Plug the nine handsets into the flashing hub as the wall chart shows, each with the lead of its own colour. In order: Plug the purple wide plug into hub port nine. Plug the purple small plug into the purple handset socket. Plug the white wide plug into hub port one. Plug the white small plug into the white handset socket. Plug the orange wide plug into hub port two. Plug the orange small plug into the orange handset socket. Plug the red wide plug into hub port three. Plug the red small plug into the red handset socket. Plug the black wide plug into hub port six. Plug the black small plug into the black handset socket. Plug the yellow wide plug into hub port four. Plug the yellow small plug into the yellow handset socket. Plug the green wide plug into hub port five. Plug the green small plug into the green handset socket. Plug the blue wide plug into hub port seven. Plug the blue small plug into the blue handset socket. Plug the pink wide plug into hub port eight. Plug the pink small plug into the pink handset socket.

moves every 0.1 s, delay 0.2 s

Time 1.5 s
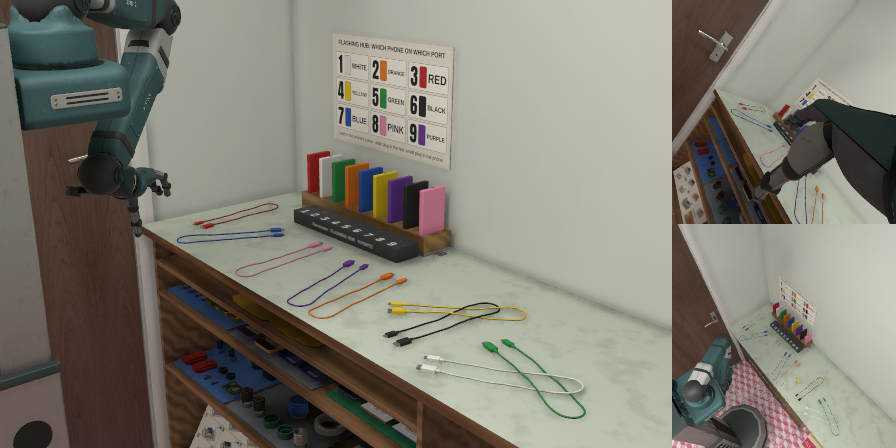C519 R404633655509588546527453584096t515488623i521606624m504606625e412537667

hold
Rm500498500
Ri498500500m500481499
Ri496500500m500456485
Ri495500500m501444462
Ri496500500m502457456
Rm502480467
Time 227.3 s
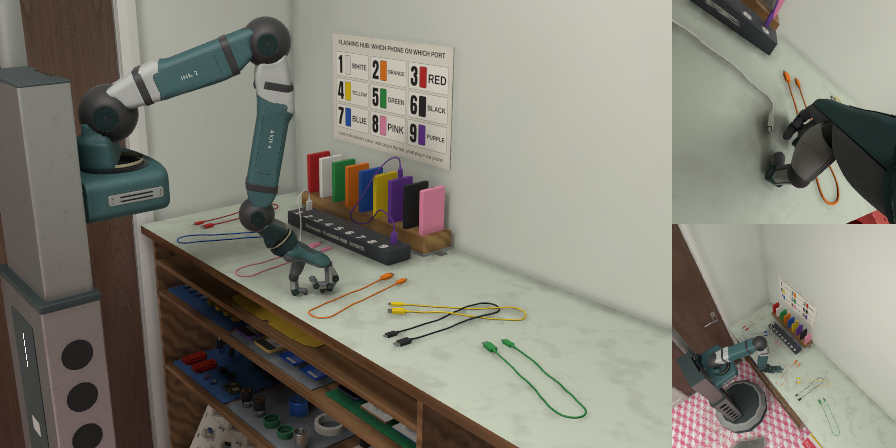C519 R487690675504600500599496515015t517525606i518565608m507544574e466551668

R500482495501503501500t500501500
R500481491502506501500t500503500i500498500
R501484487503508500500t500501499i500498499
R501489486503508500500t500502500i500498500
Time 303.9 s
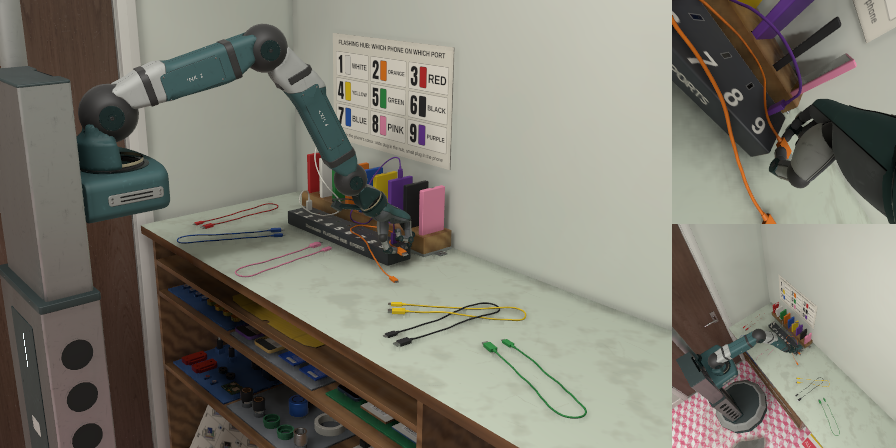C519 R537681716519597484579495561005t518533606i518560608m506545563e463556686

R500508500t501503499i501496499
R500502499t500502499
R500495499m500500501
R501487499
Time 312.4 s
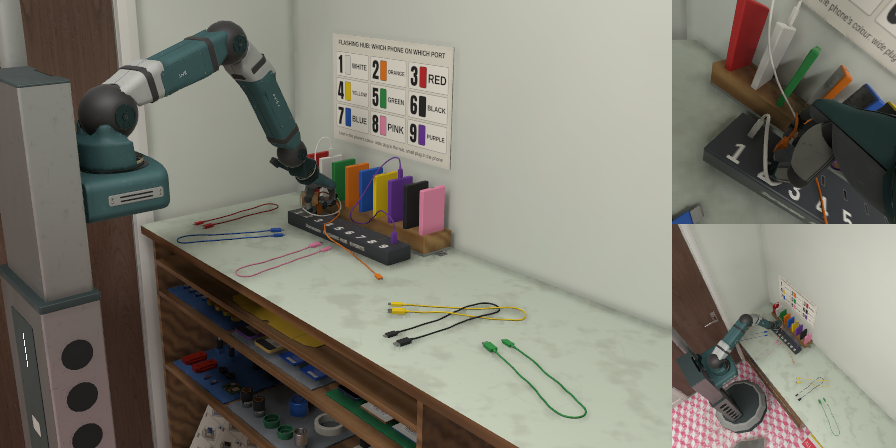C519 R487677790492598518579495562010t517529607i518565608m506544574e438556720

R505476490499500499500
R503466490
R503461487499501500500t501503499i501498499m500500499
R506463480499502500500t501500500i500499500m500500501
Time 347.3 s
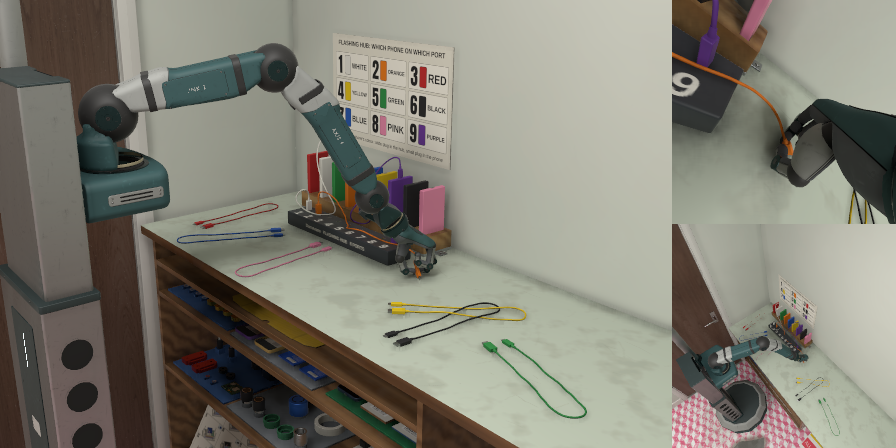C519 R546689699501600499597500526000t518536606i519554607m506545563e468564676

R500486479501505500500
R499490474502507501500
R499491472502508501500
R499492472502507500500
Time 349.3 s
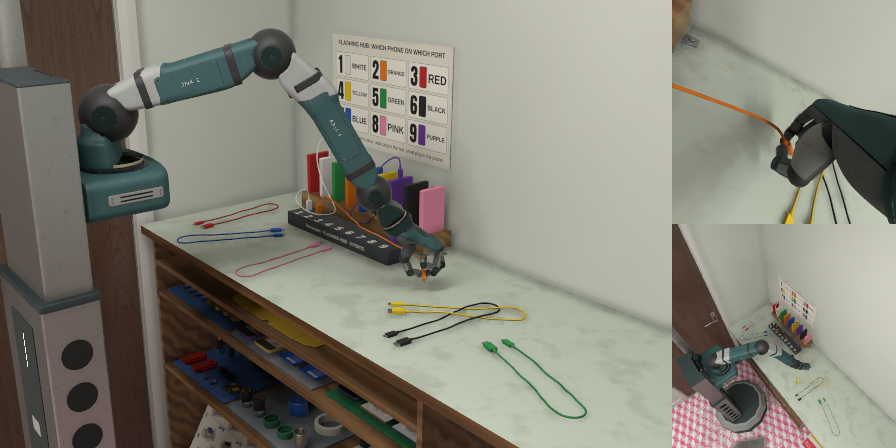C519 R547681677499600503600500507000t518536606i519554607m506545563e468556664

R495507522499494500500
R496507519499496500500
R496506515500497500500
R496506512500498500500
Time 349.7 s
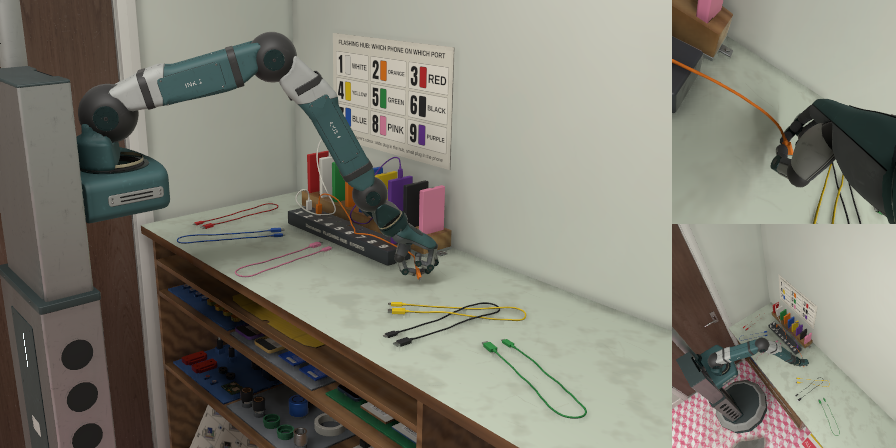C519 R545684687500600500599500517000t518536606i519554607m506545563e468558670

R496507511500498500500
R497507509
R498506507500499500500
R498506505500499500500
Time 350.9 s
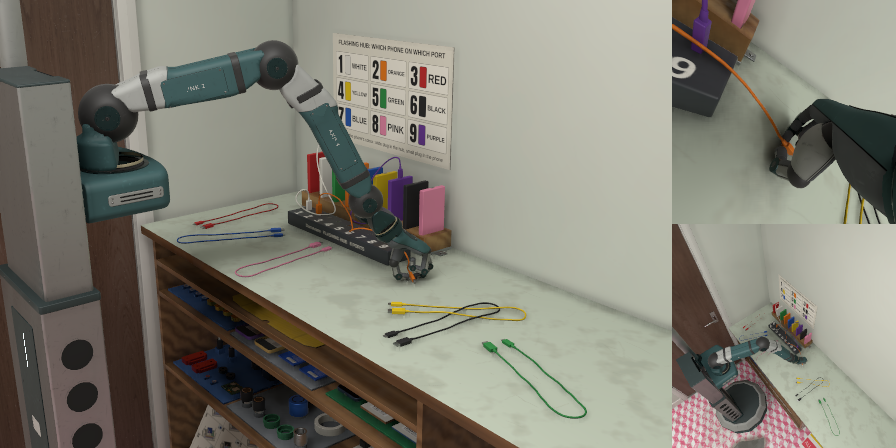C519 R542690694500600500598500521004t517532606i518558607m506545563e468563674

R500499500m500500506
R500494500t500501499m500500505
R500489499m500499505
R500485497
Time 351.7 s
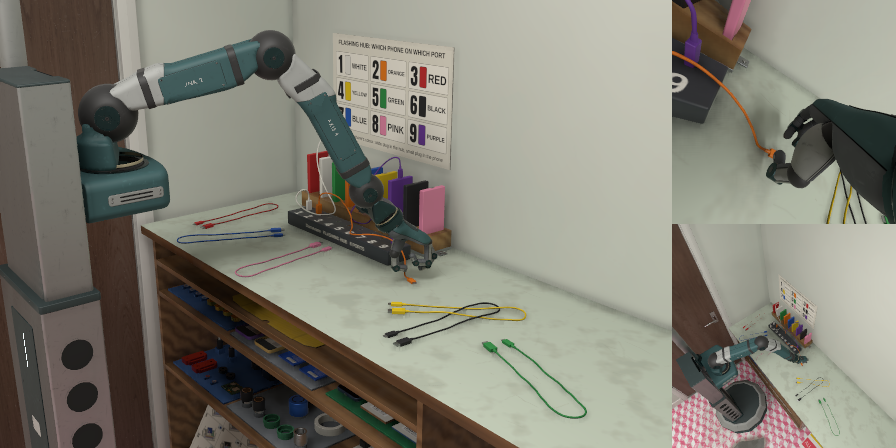C519 R543683692499600500598501520013t517527606i518567607m506543574e467558673

hold
R500500499500500500500
hold
R499502500t500502500i500499500
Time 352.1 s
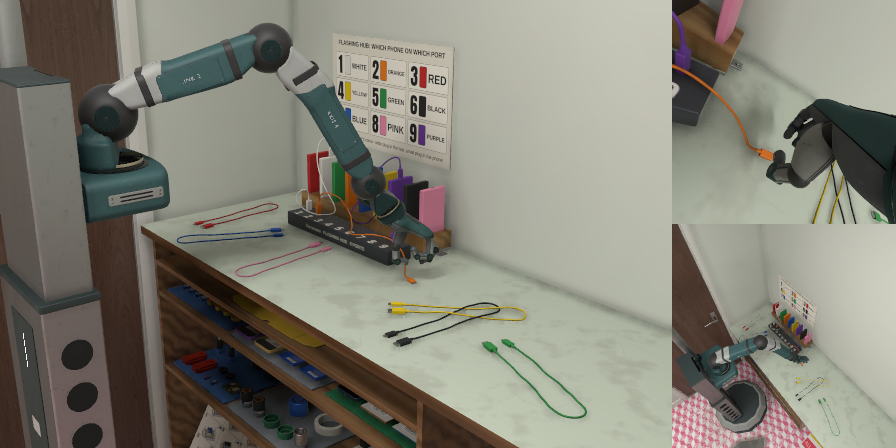C519 R543679691498600500598502519013t517527606i518567607m506543574e466554672

R498510501i500498500m500500499
R497519502t500503500i500497500m500501500
R497520502500499500500t500501500i500499500m500500499
R497517502t500501500i500498500m500500501
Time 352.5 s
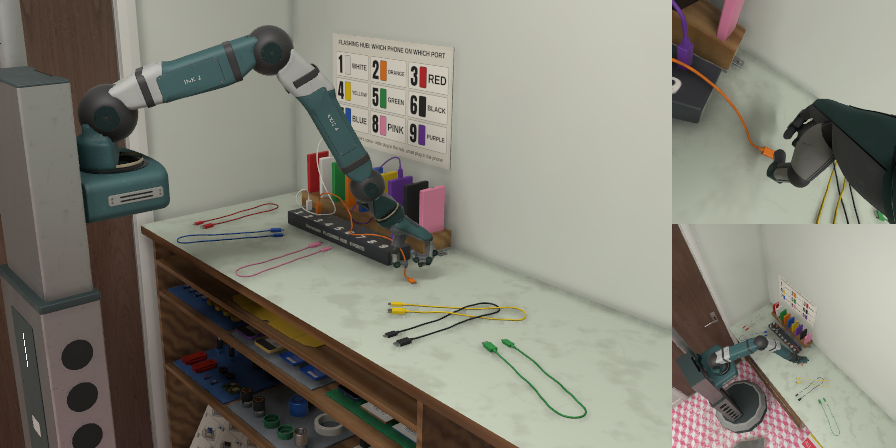C519 R542682691498600500598502519011t518529606i518566607m506543574e467555672

R499512501m500500499
R499510500i500500501m500500501
R500508500t500501499i500498499m500500499
R500507500t500501500i500499500m500500501
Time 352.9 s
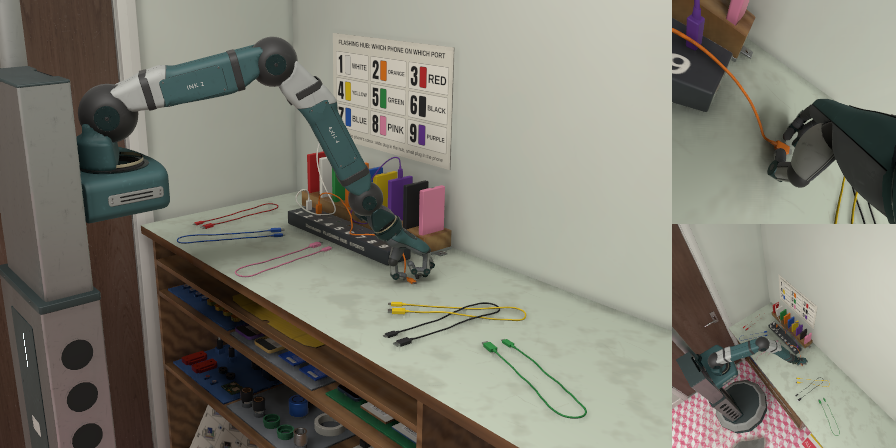C519 R541689692498600500598502520008t518530606i518564607m506543574e468561673

Ri500500501
Rt500500501
Rt500504500i500497501
Ri500496501
Rt500504500
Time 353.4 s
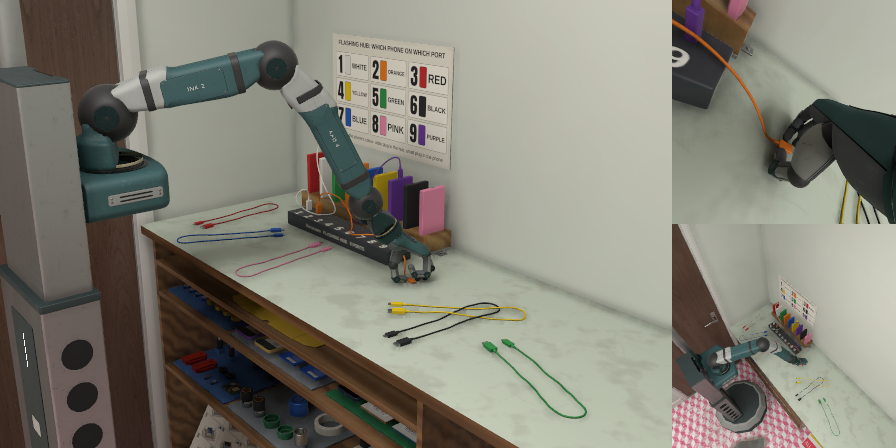C519 R542690692499600500598501520007t517531606i518563607m506543574e469563673

Rt500503500i500496501
Rt500499500i500498501
Rt500499499i500499500m500500499
Rt501501498i501498498m500500497
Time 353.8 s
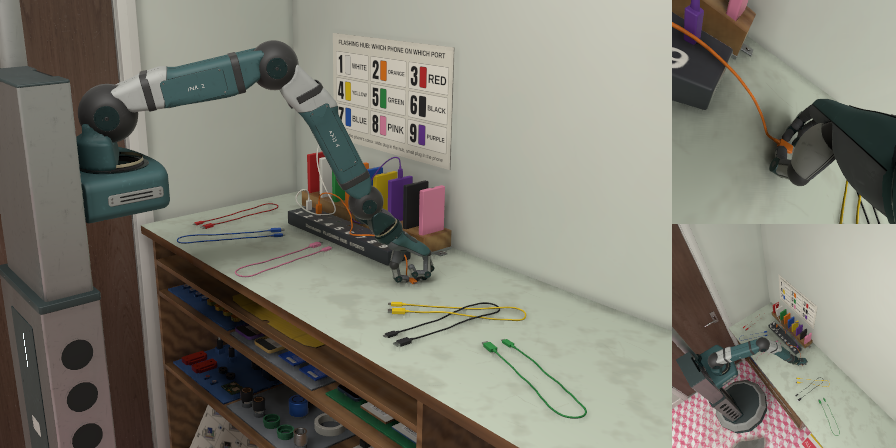C519 R542690692499600500598501520002t517535607i518560608m506543574e469563673

R498503499
R498501500t500503499i500497500m500500497
Rm500500497
R499500500m500500497
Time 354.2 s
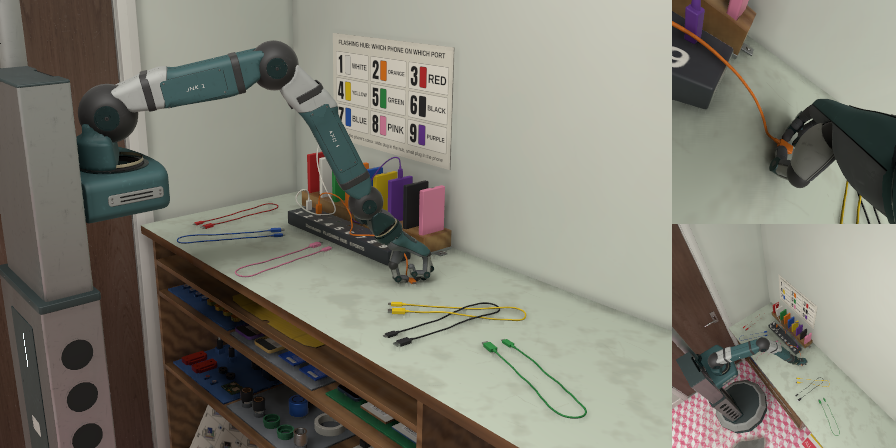C519 R542690692499600500598501520002t518534605i519559606m506543572e469563673

R499500499m500500497
R500500499i500497499m500500497
R500498500m500500497
R500496500t500503499
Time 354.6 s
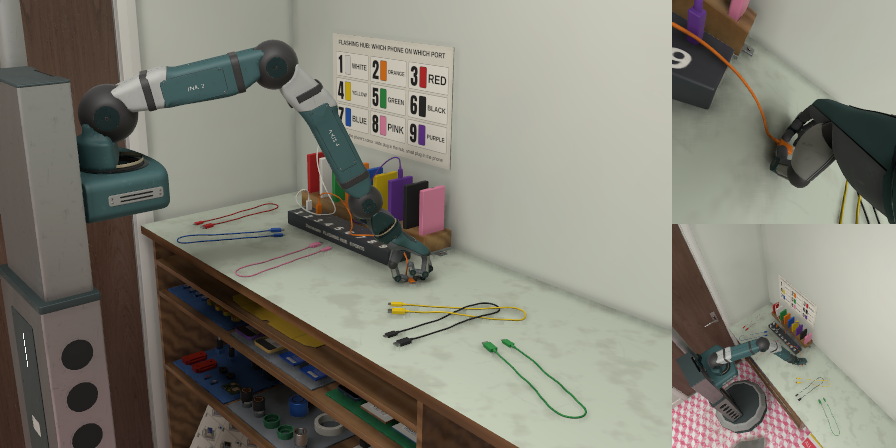C519 R541690692498600500598502520001t518535606i518559607m507543568e469562673

Rm500501498
hold
hold
R500499500t501504499i501496498
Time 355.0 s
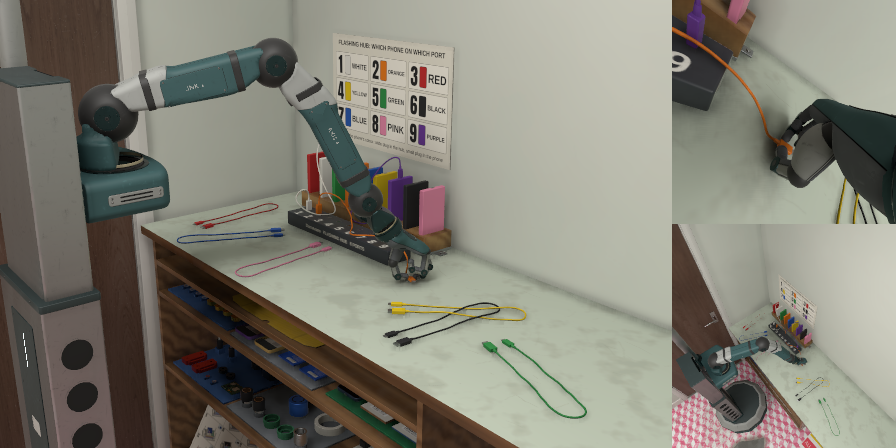C519 R541689692498600500598502520002t518535606i518559608m507544565e468561673

R500498500t501506498i501493497
R500497500t501507497i502492496m500500499
R500497500
R500497500t500508496m500501498
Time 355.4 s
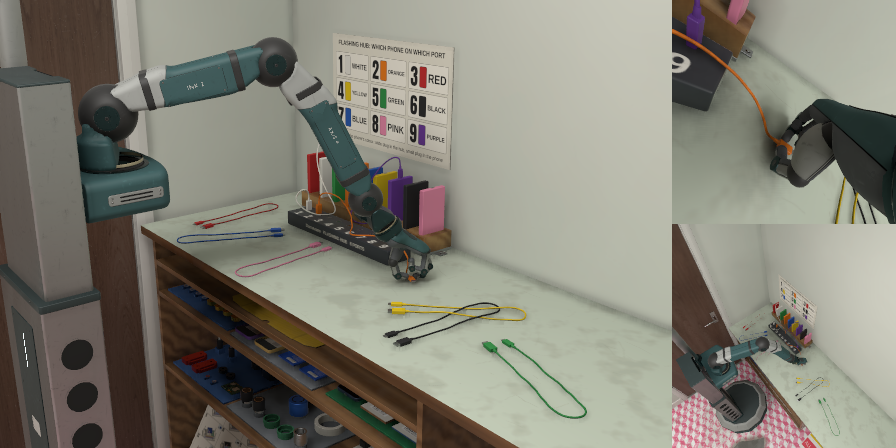C519 R541689692498600500598502520001t518535606i518559608m507544565e468561673

Ri501492496
hold
hold
R500491500501501500500
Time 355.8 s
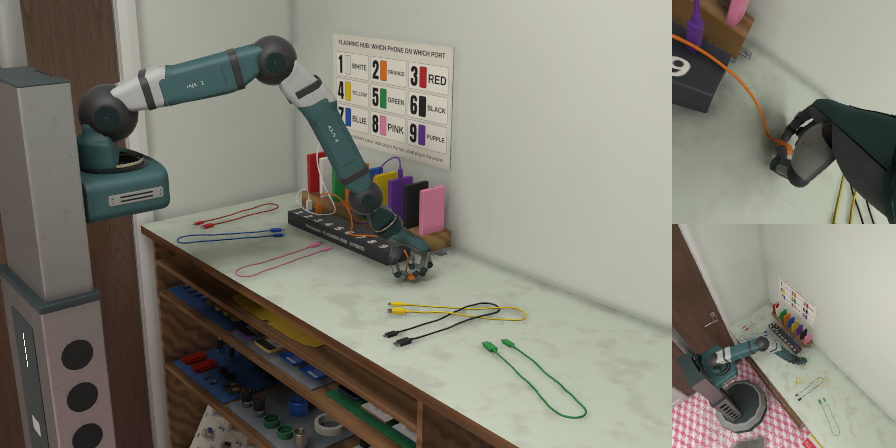C519 R541688692498600500598502520002t518535606i519558608m507545563e468560673

R500482502502502499500
R500479505
R499482509501500499500
R498485513500498499500
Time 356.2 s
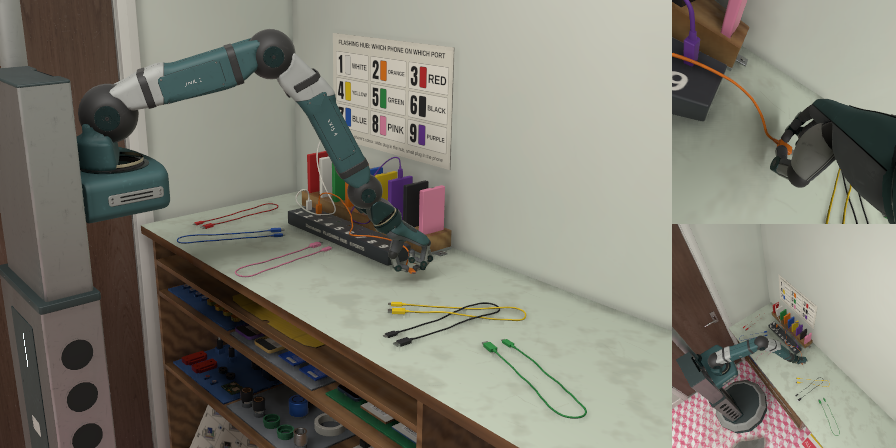C519 R541682693499600502598501518002t518535606i519558608m507545563e467555673

R497489517499496499500
R497490519499495498500
R497492518499495498500
R498495511
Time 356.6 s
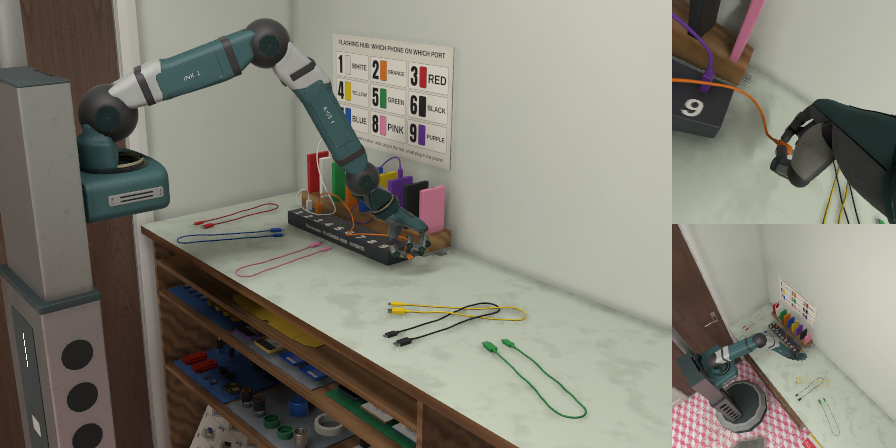C519 R540676699501600501597498523002t518535606i519558608m507545563e464551676

R499498504500499500500
R500500501
hold
hold
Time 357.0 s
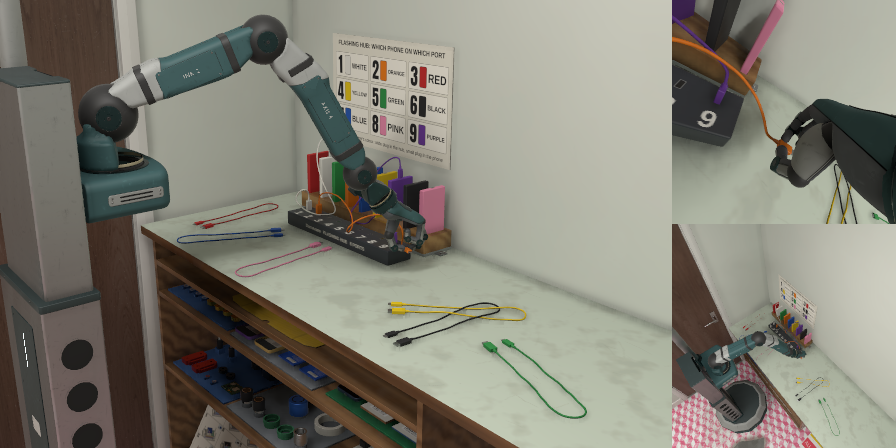C519 R540675702502600501597498526002t518535606i519558608m507545563e464550677

hold
R498501507497494498500
R497502514494489497500
R496502516493487496500
R496502516493487495500t501507497i501492495
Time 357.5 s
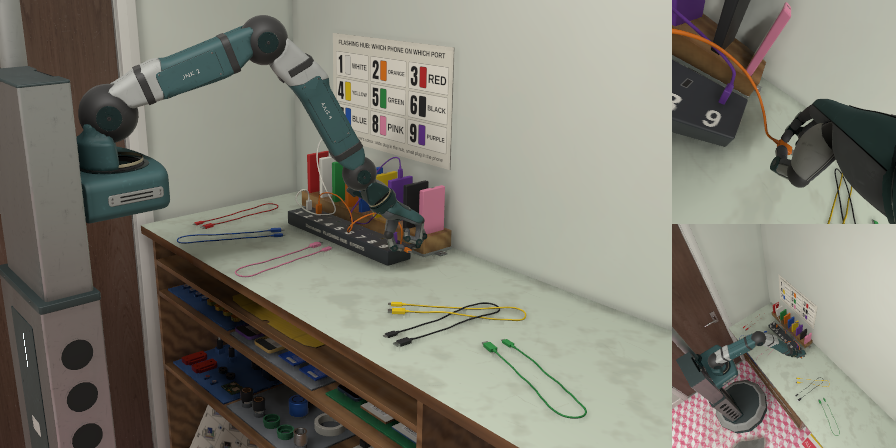C519 R539675704504600498595497532002t518535606i519558608m507545563e463551678

R495502517493487495500
R496502517493487496500
R496502517493487496500
R496502516494488495500
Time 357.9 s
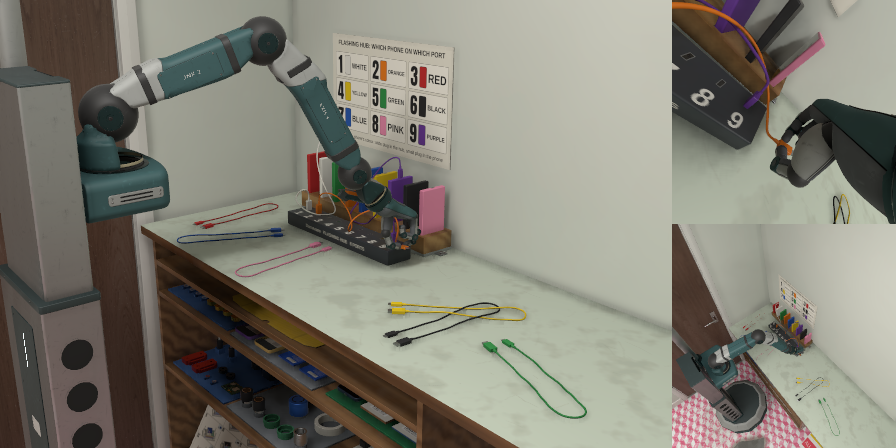C519 R538676710512599489587495550002t518535606i518558608m507545563e463552682

R497501510497493497500
hold
hold
hold
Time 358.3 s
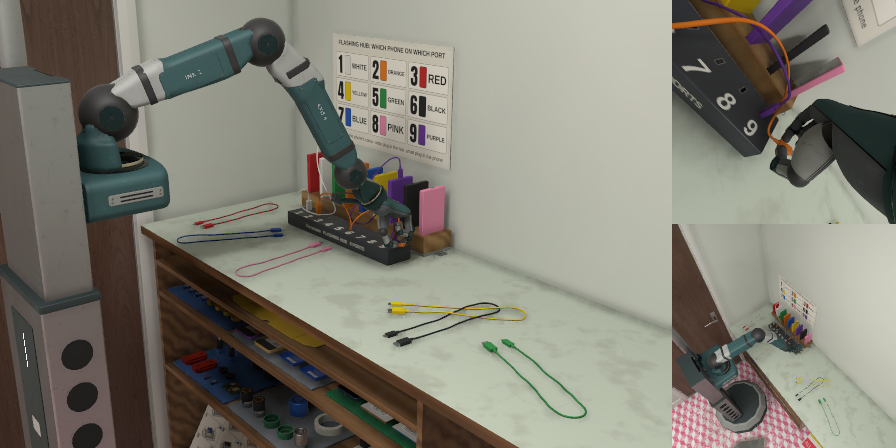C519 R537677715519597484579495561002t518535606i518558608m507545563e462552685

hold
R500506501
R499511501500499500500
R499512501
R500511500
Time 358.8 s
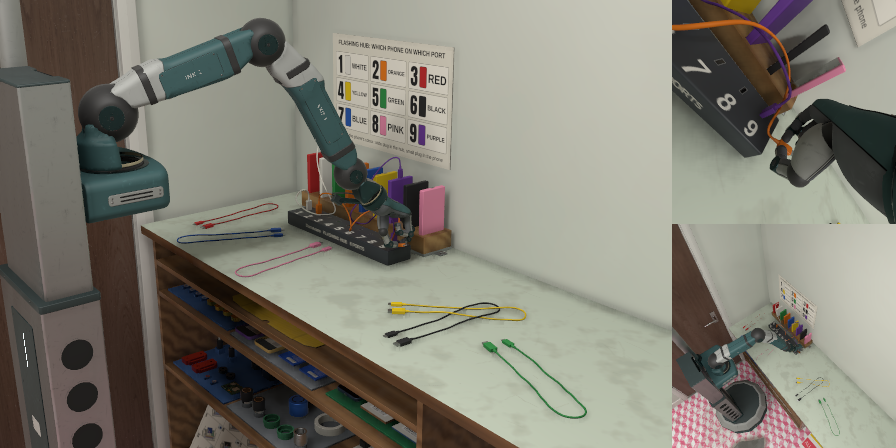C519 R537678715518597484579495561002t518535606i518558608m507545563e462553686

R500510500500500500500
R500510500
R500508500
Ri501493497
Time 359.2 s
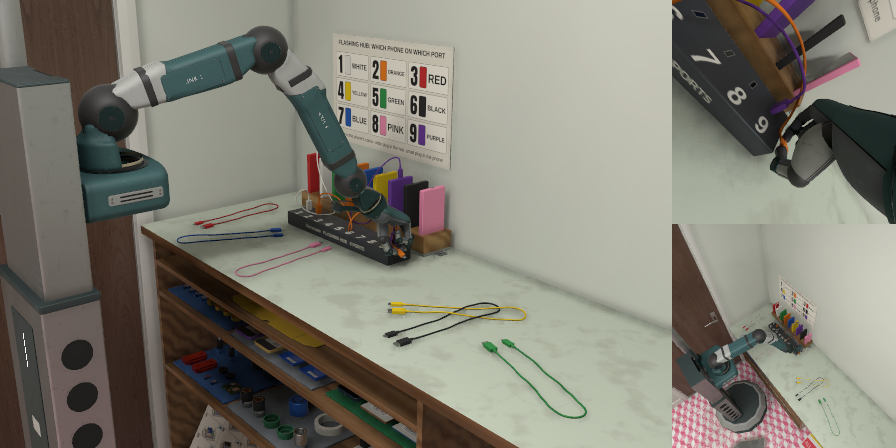C519 R537682716519597484579495562002t518535606i518558607m507545563e463557686

R501496498
R501490498
R502486498
R501486499
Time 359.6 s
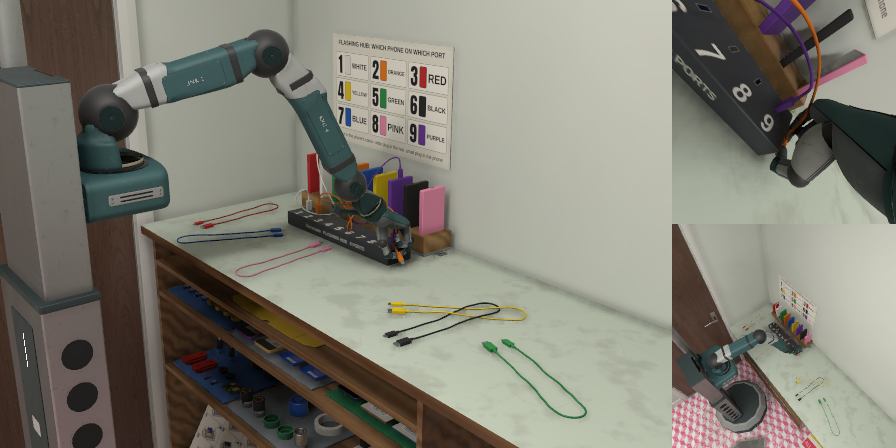C519 R537684716518597484579495562002t518535606i518558608m507545563e463558686

R500491499
hold
hold
hold
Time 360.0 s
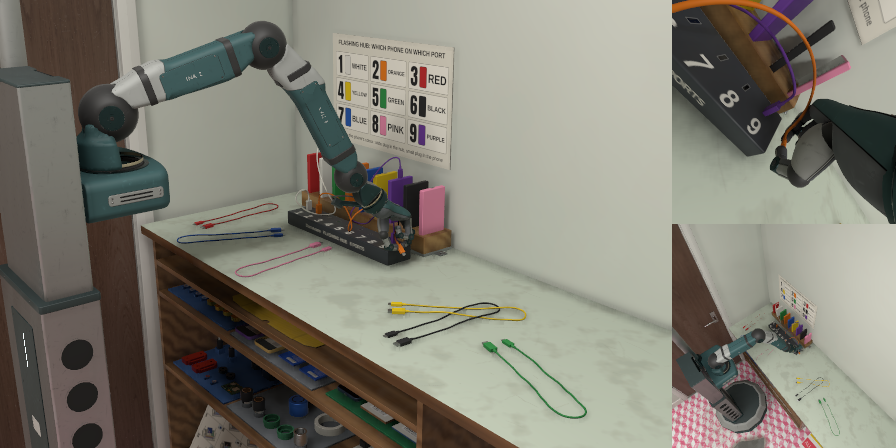C519 R537678715519597484579495562002t518535607i518558608m507545563e462554686

R493486501t501511494i502490494
R486472502501500500500t501513493i502488493
R480461505502501501500
R476459509503501502500
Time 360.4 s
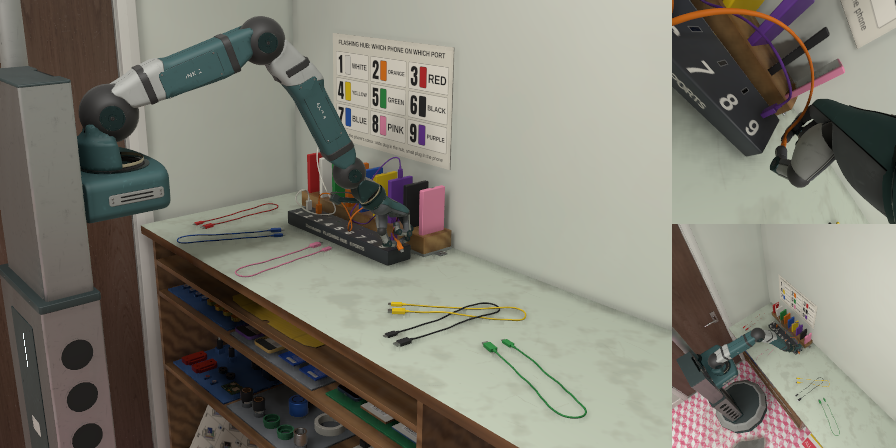C519 R535674715519597484579495562002t518535606i518558608m507545563e461552686

R474462518504500502500
R472468527505500503500
R472475535505499504500
R473481540505499504500
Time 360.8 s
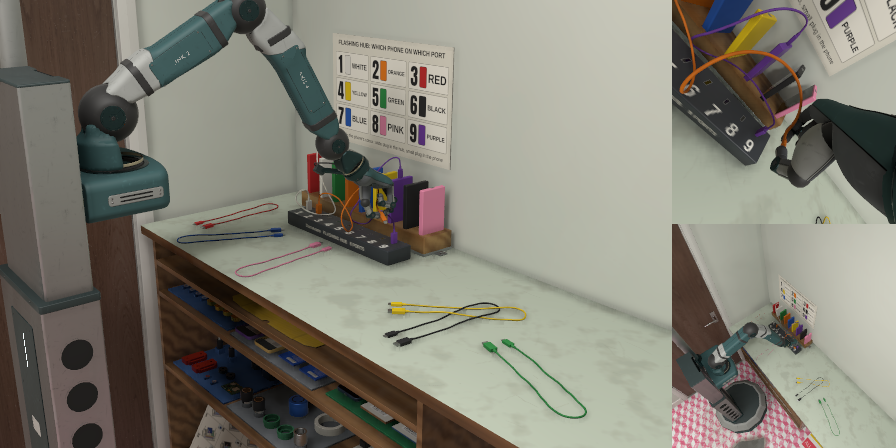C519 R523657723516598490579493561002t517535606i518558608m507545563e450533686

R473484543506499504500
R472484543506499505500
R472484543506499505500
R472484543506499505500
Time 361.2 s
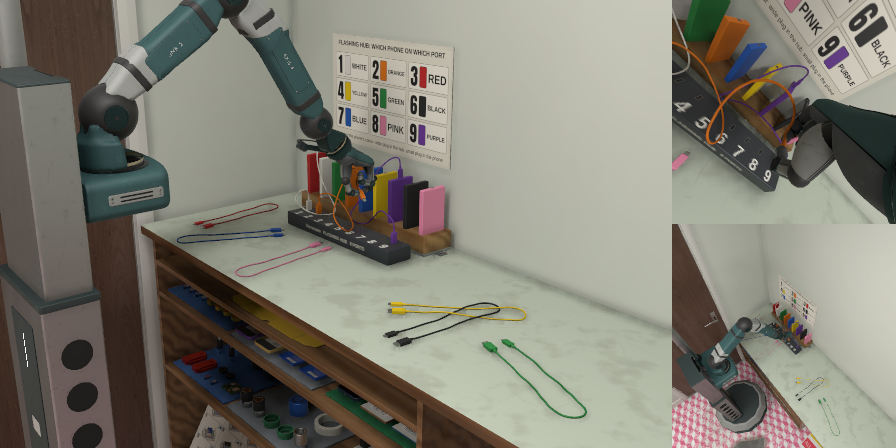C519 R513650738511599498579493561002t517535606i518558608m507545563e444529690

R473485544505499505500
R474484545505499505500
R482486547505499504500
R492488550504499504500
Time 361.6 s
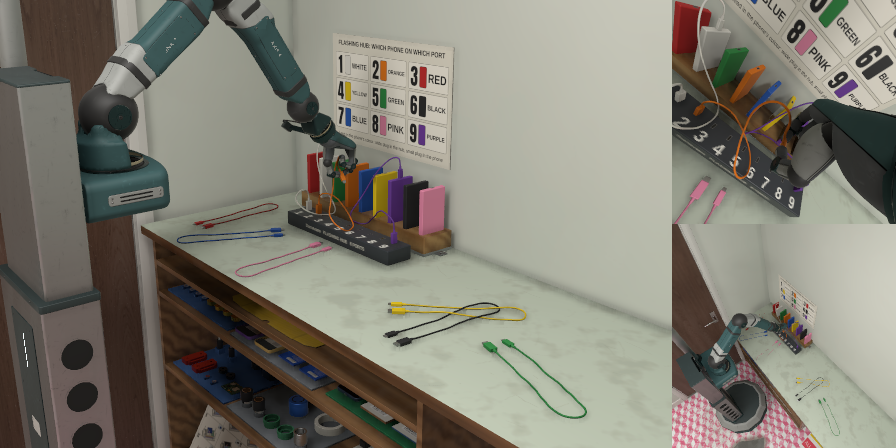C519 R500642758503600506578494562002t517535606i518558608m507545563e435525697

R505492550503500504500
R517495549503501503500
R523497547
R525499544502501501500
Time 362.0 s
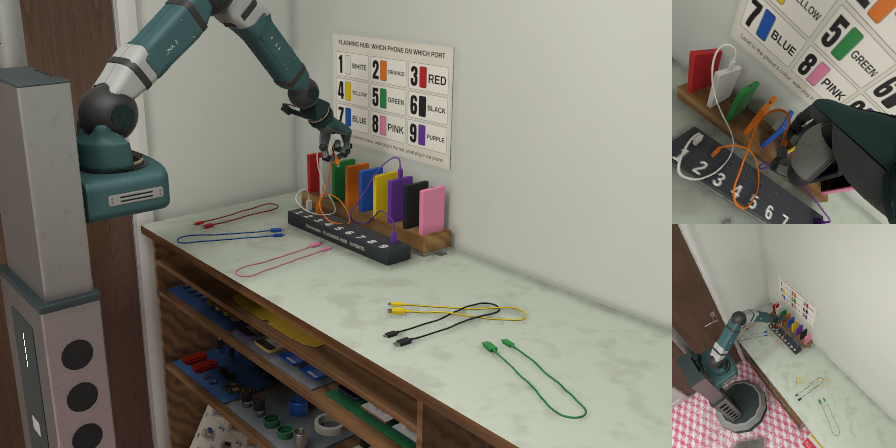C519 R501638780497599511578495562002t517535606i518558608m507545563e435531705

R525503539502501501500
R524508532
R520512522501501500500
R515514513
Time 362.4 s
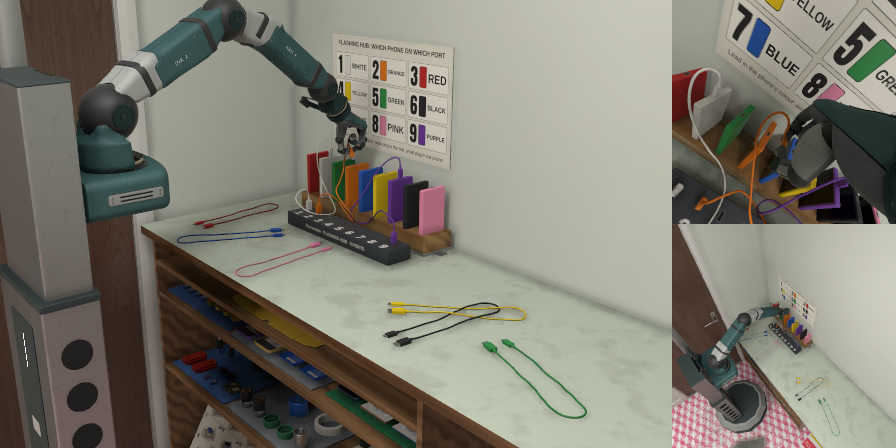C519 R510639795495599512579496561002t517535606i518558608m507545563e439542711

R509509506
R504503501501500499500
hold
hold
